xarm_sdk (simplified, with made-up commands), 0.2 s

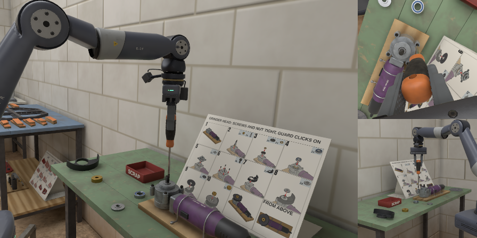R 588 139 254, 1 0 -100, 39 92 0, 31. Camera 348 -617 411, 32 93 -17, 95 -32 6
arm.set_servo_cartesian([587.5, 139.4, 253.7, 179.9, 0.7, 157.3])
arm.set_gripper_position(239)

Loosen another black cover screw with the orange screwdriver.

arm.set_servo_cartesian([587.5, 138.5, 253.9, 179.5, 0.6, 128.8])
arm.set_gripper_position(3)
